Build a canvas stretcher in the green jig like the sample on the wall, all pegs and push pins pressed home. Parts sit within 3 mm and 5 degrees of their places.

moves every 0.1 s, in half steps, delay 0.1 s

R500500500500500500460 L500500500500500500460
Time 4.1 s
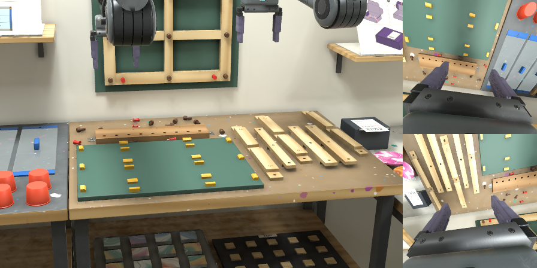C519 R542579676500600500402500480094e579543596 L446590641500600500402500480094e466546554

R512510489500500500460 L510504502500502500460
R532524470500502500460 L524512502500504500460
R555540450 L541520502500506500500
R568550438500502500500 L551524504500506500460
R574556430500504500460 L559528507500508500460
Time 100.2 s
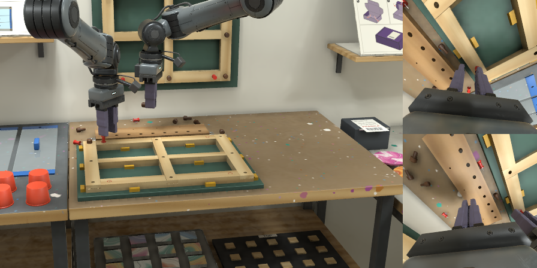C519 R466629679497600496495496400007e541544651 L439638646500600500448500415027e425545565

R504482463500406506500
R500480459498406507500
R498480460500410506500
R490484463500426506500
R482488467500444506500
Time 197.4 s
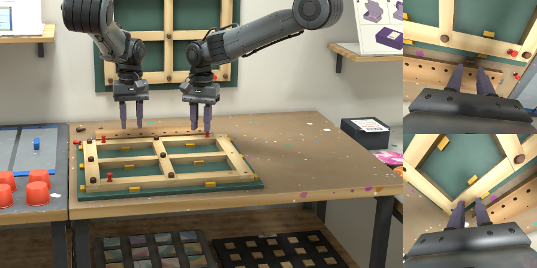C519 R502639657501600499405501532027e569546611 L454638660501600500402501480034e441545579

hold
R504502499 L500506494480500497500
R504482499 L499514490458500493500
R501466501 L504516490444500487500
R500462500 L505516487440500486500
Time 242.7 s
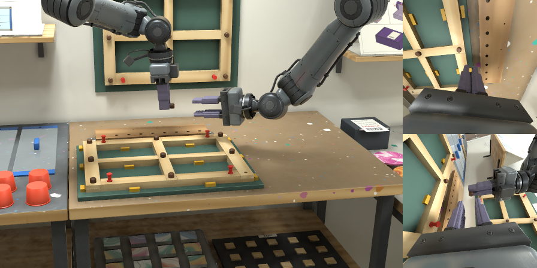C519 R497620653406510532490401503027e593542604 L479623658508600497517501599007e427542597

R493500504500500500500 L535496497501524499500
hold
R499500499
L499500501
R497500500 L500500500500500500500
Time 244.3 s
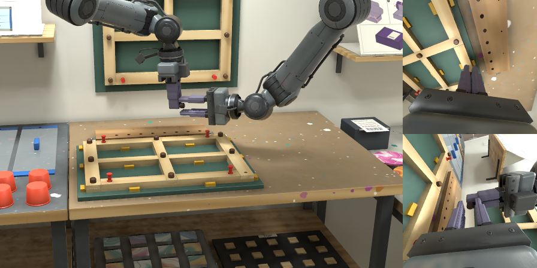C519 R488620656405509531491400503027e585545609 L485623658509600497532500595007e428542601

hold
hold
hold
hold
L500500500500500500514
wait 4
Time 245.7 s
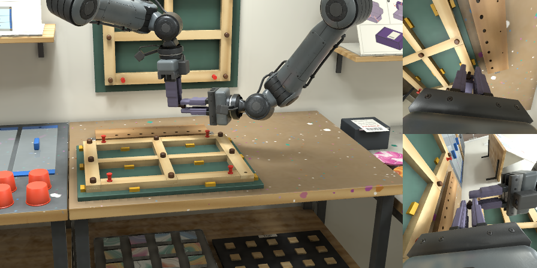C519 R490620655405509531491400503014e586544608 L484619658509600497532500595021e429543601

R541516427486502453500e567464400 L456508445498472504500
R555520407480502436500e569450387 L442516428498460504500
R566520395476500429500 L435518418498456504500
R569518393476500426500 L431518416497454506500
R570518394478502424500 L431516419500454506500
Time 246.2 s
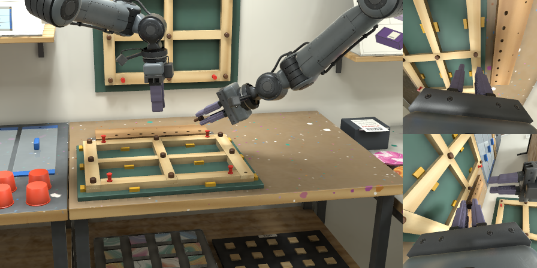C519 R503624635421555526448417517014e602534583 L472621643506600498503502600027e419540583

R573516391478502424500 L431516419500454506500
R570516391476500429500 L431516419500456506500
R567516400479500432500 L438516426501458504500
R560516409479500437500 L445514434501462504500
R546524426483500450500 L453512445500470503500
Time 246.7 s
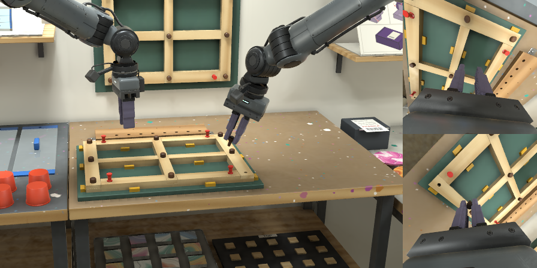C519 R523629606474596509409472530014e599523564 L453625621502600499461501592027e403526563

R532528453489498466500 L467508462501478501500
R515520481 L484504480501488501500
R503508497
R500502503500500497500
hold
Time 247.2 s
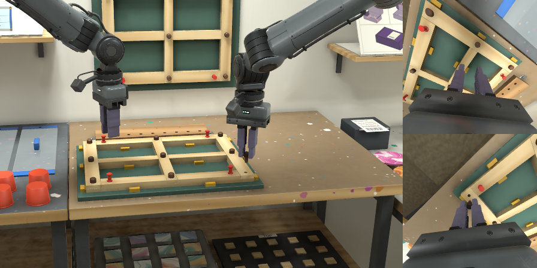C519 R530633594500600500405500531014e592525563 L446627612500600500446500584027e398519558

R499500501500500500500
hold
hold
R499514493
R499526487
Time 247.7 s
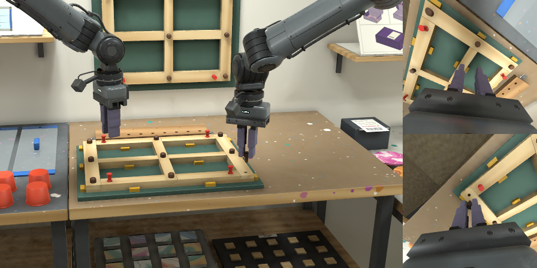C519 R530633594500600500405500532014e591525563 L446627612500600500446500584027e399519558

R497526491
R497520497
R500516500
R501514499
hold
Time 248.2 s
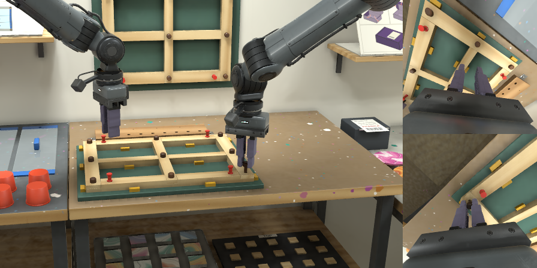C519 R530639592500600500405500532014e589527564 L446627612500600500446500584027e399519558

R500502500
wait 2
R500506500
R500512500
R500514500
R500512500500500500513
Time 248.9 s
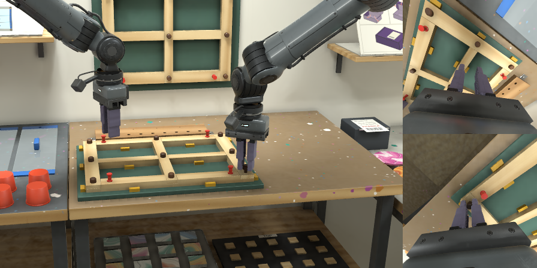C519 R530641592500600500405500532014e588527564 L446627612500600500446500584027e399519558

R500510500
hold
hold
R499498501
R500480500
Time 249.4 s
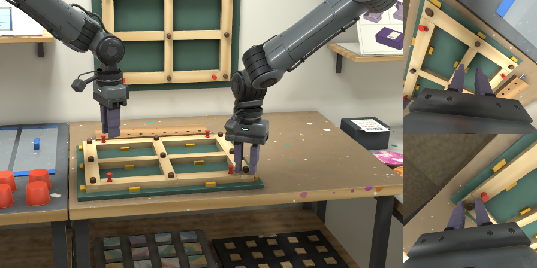C519 R530643592500600500405500531027e587528565 L446627612500600500446500584027e399520558

R503468497
R519478493
R530494491
R523510495
R506520497
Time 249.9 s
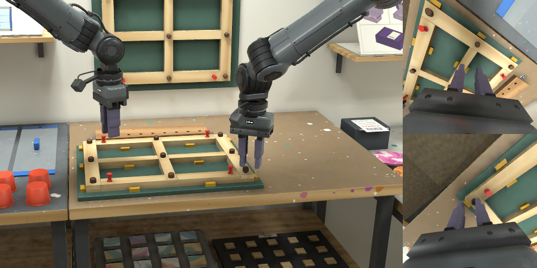C519 R533638591500600500405500532027e591525563 L446627612500600500446500584027e399519558

R500524500
R500526500
R500524500
hold
hold
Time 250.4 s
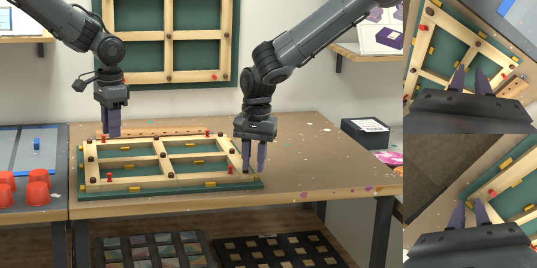C519 R534641591499600501405499532026e591525563 L446627612500600500446500584027e399519558

R501494499 L499470501
R509462497500500497534 L504446502500500500533
R533430488 L528464506
R561418480499500499500 L551496510
R567428478e572446486 L541506508
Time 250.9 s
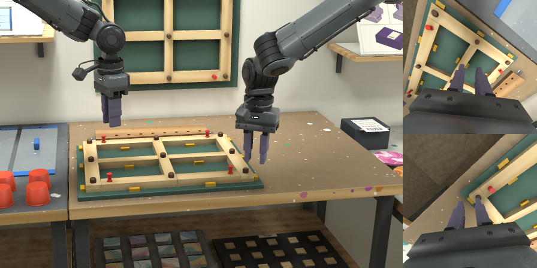C519 R537633590499600501405499532027e597521560 L448620613500600500446500584030e398519556

R550446483e566460503
R524470491e542480509
L500500500
hold
hold
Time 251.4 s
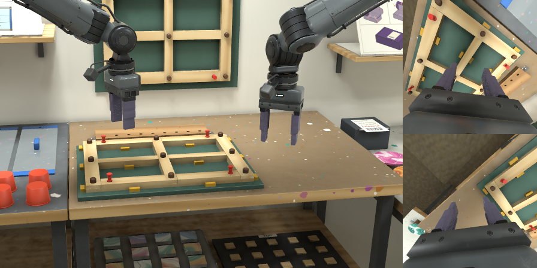C519 R548621586500600500405500532060e610512559 L453621614500600500446500584060e401521557

hold
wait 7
R501500499
hold
hold
hold
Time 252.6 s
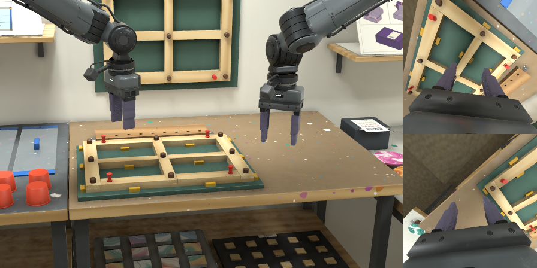C519 R548621586500600500405500532060e610512559 L453621614500600500446500584060e401521557

done
